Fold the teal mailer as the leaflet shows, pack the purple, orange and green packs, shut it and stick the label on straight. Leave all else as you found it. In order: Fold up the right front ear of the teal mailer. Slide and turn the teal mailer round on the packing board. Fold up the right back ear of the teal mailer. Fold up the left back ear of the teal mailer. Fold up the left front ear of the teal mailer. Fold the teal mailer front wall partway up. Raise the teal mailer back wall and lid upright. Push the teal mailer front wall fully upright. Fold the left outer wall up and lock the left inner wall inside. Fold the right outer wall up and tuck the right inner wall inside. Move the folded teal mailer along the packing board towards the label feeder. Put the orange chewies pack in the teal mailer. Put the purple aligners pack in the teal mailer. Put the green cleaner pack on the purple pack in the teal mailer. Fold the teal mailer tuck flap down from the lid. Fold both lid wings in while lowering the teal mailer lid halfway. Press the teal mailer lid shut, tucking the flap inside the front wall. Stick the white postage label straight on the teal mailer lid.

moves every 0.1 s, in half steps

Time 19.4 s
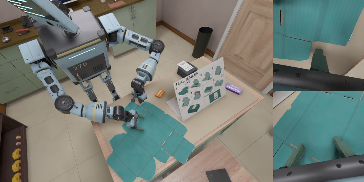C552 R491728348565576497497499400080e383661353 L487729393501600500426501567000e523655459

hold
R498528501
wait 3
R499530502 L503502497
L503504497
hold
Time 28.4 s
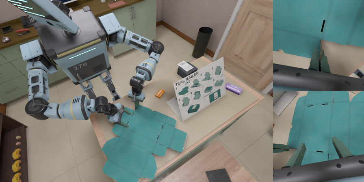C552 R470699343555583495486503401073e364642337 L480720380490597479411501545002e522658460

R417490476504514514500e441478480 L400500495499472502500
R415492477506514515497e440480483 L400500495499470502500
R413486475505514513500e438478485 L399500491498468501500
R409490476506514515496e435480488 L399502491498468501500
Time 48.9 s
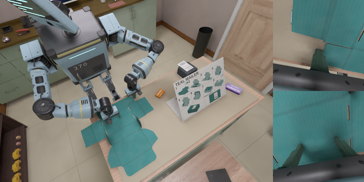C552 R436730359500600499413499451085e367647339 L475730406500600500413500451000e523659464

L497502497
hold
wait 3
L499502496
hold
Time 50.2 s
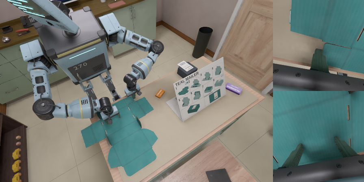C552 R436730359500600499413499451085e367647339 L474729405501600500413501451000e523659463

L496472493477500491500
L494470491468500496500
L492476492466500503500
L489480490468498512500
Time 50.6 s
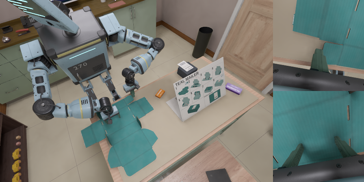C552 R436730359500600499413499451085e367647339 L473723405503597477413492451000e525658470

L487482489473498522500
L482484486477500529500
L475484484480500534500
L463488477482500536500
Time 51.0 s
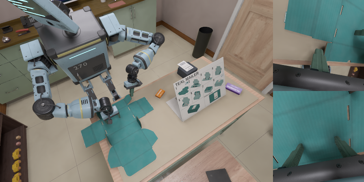C552 R436730359500600499413499451085e367647339 L469719403483591461418466454000e526655482

L453494471486502535500e500502506
L440496462499506527500e496512460
L426500455515512519500
L424518456525514510500
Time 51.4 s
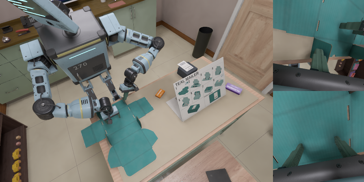C552 R436730359500600499413499451085e367647339 L455719394465588466423453457000e525658474

L436534461528512503500
L452540473521508501500
L468538481509504502500
L485526489502502501500
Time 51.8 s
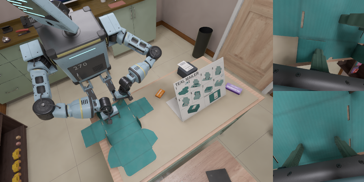C552 R436730359500600499413499451085e367647339 L445726389463591479421458456000e518665457

hold
R500528500
L497508497
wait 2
R500526500 L489468490506500490500e494482462
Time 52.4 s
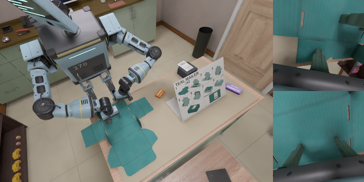C552 R436730359500600499413499451085e367647339 L445726389465591481420460455000e518665456

L484428486512500476500e489464424
L496410491513500470500e488450423
L512418505508498469511e493448442
L524446512498498469500
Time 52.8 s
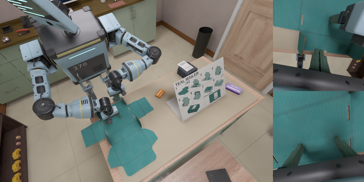C552 R436730359500600499413499451085e368647340 L445708389486598487414482453009e516655441

L527478518487496472519
L530496519479496475500
L530502519477498475510
L528504520477498475500
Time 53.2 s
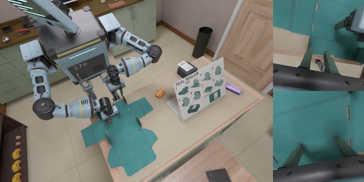C552 R436730359500600499413499451085e367647339 L451707394506596472412492453031e517653442

L528502520477496475509
L528502520477496475500
L525502518479498476500e499508502
L515502511488498485500e499502498
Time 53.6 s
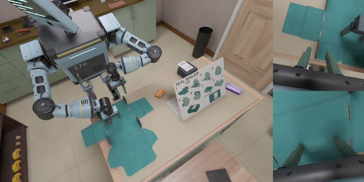C552 R436730359500600499413499451085e367647339 L456707399524587457412500452040e518655444

Le499500498
L501502498500500500500
hold
L502506499500500500495
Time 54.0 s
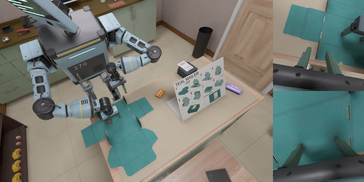C552 R436730359500600499413499451085e367647340 L456707399525587456413500451040e517655444

L501528498
L501552498501500502495
L499562498
L499560498500500500485e493524504
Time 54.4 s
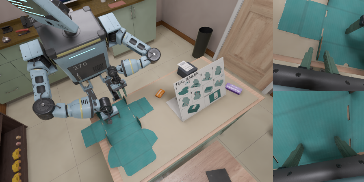C552 R436730359500600499413499451085e367647340 L456718399524587456413500451023e516660446

L499538496e493514498
L499512496500500500484
hold
L499500498
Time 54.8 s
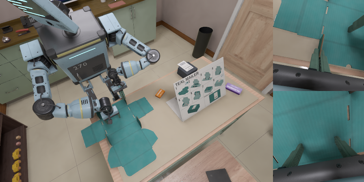C552 R436730359500600499413499451085e367647339 L456721398525586456413500451002e515662446

hold
L499500498
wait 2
L509490485514500507505
L515480471529500515500
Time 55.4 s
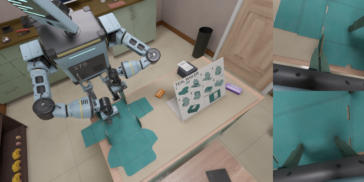C552 R436730359500600499413499451085e367647339 L456719397521591464413501452003e516661445

L522478459529500517500
L525482454527500516500
L528490449527498516505
L530500449527498516500e499474480
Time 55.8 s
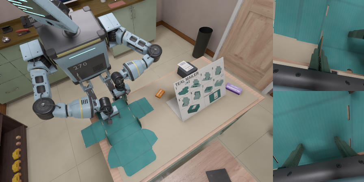C552 R436730359500600499413499452085e367647340 L460716390508599486412501452003e518653443

L528510449529498515500
R498528501 L527518452529498515500
L526528456529498517500
L523536461531498517500
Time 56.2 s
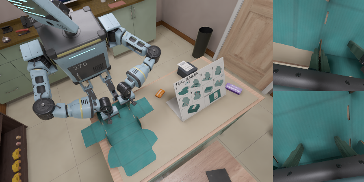C552 R436730359500600499413499452085e367647339 L465719381494599509412500452003e516651437

L521544468531498515500
L516546473528498513500
L509532485519498508500
hold
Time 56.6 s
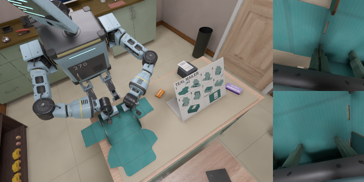C552 R436730359500600499413499452085e367647339 L467724377485596526412500452003e509655430

L503512497
R498526501
L503510497499498498510
L501508498493500496507
L502504499488500493527
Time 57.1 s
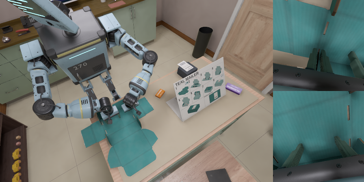C552 R436730359500600499413499452085e367647339 L467725376487596524412500452011e510655431

L502498499490500494500
hold
hold
L503496495500498500504
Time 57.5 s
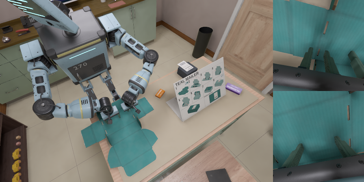C552 R436730359500600499413499452085e367647339 L467724377489598519412500452031e511655432

L513466480495498495500
L525436462488500493505e511456493
L534426448486500493500
L539434442488500493500
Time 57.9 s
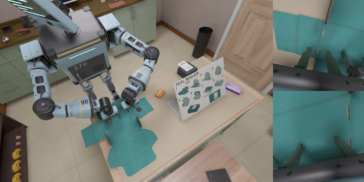C552 R436730359500600499413499452085e367647339 L472712370493599512413500451040e512647431

L542460431493500496500
R498528501 L545486420
L545506418
L542518423499500498495
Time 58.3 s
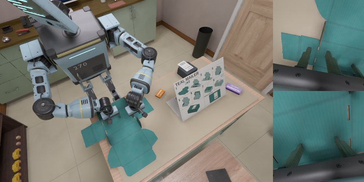C552 R436730359500600499413499452085e367647339 L481707354495600509413500451040e507644423

L528538447
L513556472498500501491
L506564490e481524490
L501558496500500500485e486520493
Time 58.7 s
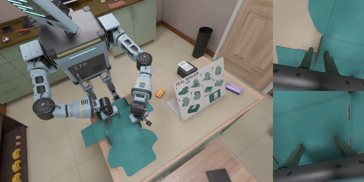C552 R436730359500600499413499452085e367647340 L485717346495600508413500451030e499649417

L499536496e491514496
L497516497500500500484
R498526501
L499502498
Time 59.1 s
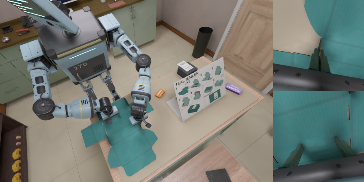C552 R436730359500600499413499452085e367648339 L485721346495600508413500451003e498650416

hold
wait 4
L500502500500500500500
hold
hold
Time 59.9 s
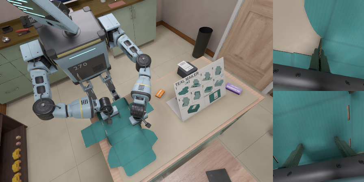C552 R436730359500600499413499452085e367648339 L485721346496600507413500451002e498650417

L493490512495500497505
L486478526490500492500
L479472537488500495500
L475478540489502497505
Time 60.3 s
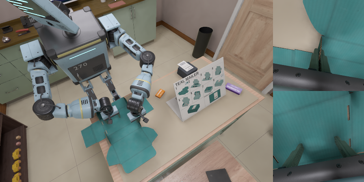C552 R436730359500600500413499450085e367648339 L483718351501600499413501450003e506649423

L472484542491504496500
L470494543490502494500
L468504545490502494500
L470514545491504496500e520502528
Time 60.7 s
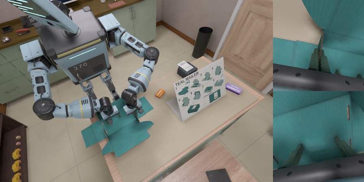C552 R436730359499600500413499450085e368648339 L478716359507599489413501450003e513648431

L472524542491504496500
L473534540491502496500
L474542536493502496500
L479544530495504497500
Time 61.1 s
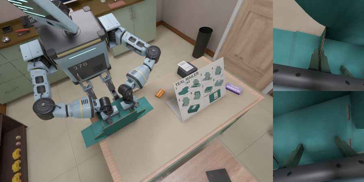C552 R436730359500600499413499450085e368648339 L474721367512597479413500450003e515651436

L484532519498504499500
L490518509
hold
hold
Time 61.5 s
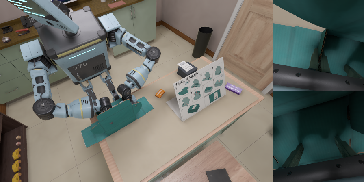C552 R436730359500600499413499450085e368648339 L472725369513596477413500451003e515653438

L495512503
L493514504
L495514503
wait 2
R499496498
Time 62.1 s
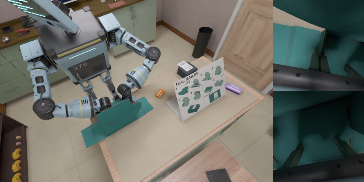C552 R436730359500600499413499450085e368648339 L472725369513596477413500451003e515653438

R498484499499504498486
R499458498494502493500 L495512503
R498432501487500491470
R496412499480500489500e484440486
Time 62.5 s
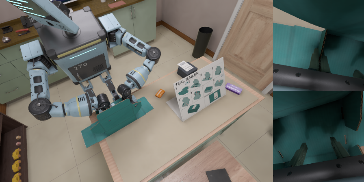C552 R435721359503600495413500451057e365643337 L472725369513597477413500451003e515653438

R490408501478502487483e482434486
R466428505474502486500
R440458509471500485500
R421486512469500483500
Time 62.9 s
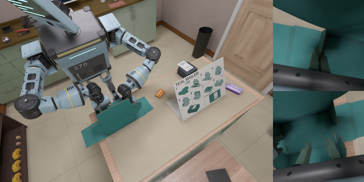C552 R428706360514596475413500452040e358631334 L472725369513597477413500451003e515653438

R411506515469500485500
R408512518471500485500
R413512516474500486500e464522497
R447506512485500491500
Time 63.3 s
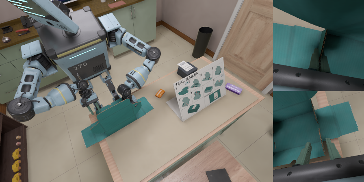C552 R408707364525586456413501451040e348635333 L472725369513597477413500451003e515653438

R483502505
hold
hold
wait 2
R502502499
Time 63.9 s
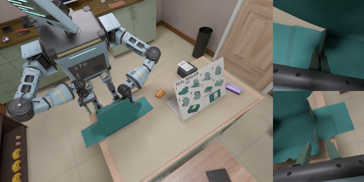C552 R406707365526585454413501451040e347635333 L472725369513597477413500451003e515653438

hold
R500502500
hold
hold
R511526480493500498500
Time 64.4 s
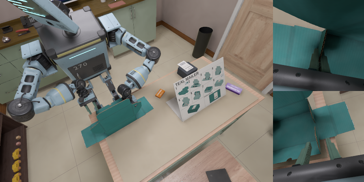C552 R407708364527585454413501451040e347635333 L472725369513597477413500451003e515653438

R525552460488502495497
R530564455486502493500e514536505
R528560456486500493500e514532507
R528548456490500494500e510524506
